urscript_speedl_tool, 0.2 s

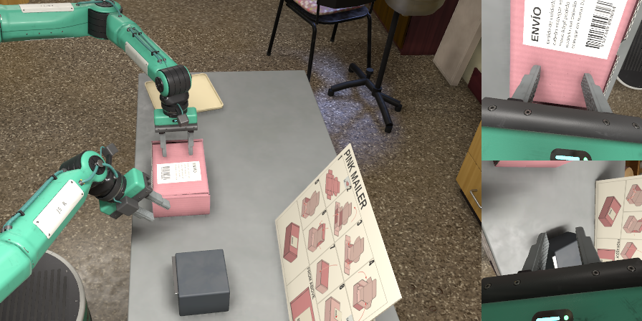R -144 892 840, 63 74 24, 73 -67 14, 40. L -125 964 1132, 3 99 -14, -99 1 -14, 60. Base. Camera 1847, 3 66 75, 100 -5 0

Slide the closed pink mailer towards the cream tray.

speedl(in_tool([-0.224, 0.046, 0.022, 0.70, 0.02, 0.12]), a=5) # right
rq_move(158) # right
speedl(in_tool([-0.124, -0.078, -0.015, 0.00, 0.00, 0.00]), a=5) # left
rq_move(116) # left
set_base([0.000, 0.000, 0.00])
